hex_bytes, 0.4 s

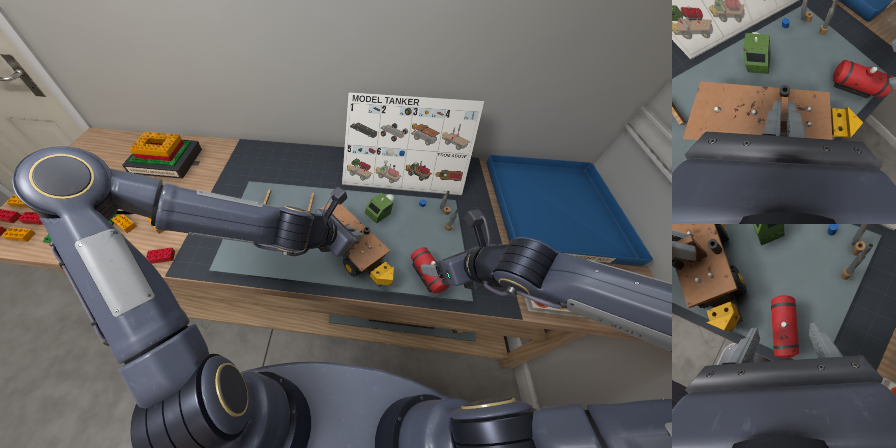R 239 568 328, -20 84 51, 93 0 37, 72. L 48 576 415, 58 68 44, 61 -1 -79, 8. Base. Camera 1501, 0 79 61, 100 0 0

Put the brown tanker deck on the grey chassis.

8008008008008008005767E480381C800800800FF8800800800
